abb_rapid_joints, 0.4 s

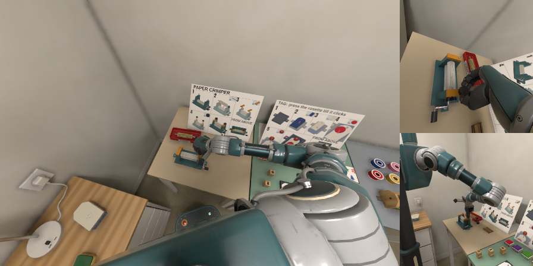R joints 23 54 -63 117 21 -48 40, 414 -115 106, -1 1 -100, 88 47 0, 20, tips 14 28 124, 24 64 125, 6 63 126, -10 42 56, -22 42 51. Torso joints 871. Base. Head -17 57. Camera 120 -25 778, 52 -15 -84, -29 -96 0
MoveAbsJ [22.7,54.4,-62.8,116.8,21.1,-47.8,40.4], vmax, fine, tool0;
g_MoveTo 20.1;
Set_thumb [14.3,28.3,124.0];
Set_index [24.3,63.6,125.3];
Set_middle [5.5,63.2,125.7];
Set_ring [-9.9,42.0,56.1];
Set_little [-21.8,41.9,50.8];
Set_torso [870.9];
Set_base [0.0,0.0,0.0];
Set_head [-16.8,57.3];

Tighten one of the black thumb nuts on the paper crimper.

MoveAbsJ [10.9,36.0,-51.6,118.0,-5.7,-86.0,77.0], vmax, fine, tool0;
g_MoveTo 5.1;
Set_thumb [16.4,39.8,121.1];
Set_index [22.8,57.1,123.4];
Set_middle [5.7,55.6,122.5];
Set_ring [-10.4,41.5,56.8];
Set_little [-21.1,41.0,51.4];
Set_base [0.1,0.0,0.0];
